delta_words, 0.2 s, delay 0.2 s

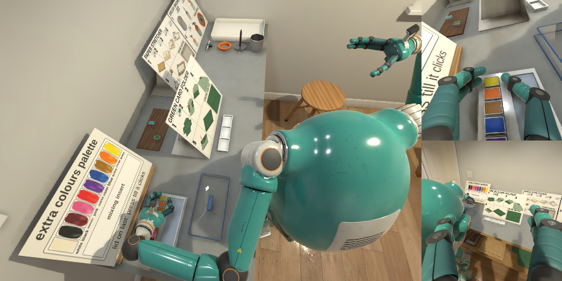R 501 458 610, -98 11 -16, -17 -12 98, 126, tips 0 -75 146, 12 74 147, -12 74 147. L -251 804 238, 12 57 81, 94 21 -28, 29, tips 0 25 144, 12 -18 145, -12 -25 147. Base. Camera 847, -6 84 54, 100 7 0

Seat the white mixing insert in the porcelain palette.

R right 0 L left 1 up 50 away 1 tipaway 0 open 2t500500501i500494502m500501499 B500500500
